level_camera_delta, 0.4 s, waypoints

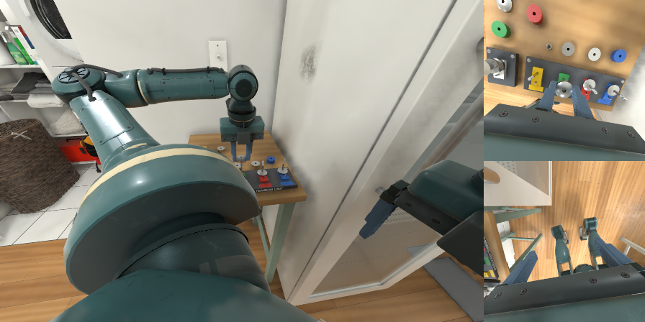R 205 211 72, 0 100 0, 43 0 -90, 110. L -2 276 403, -1 99 11, 99 0 14, 31. Base. Head 65 36. Camera 378, 0 59 81, 100 0 0

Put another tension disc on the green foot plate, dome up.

R500500500 L500504501500500500492 B500500500 E500500
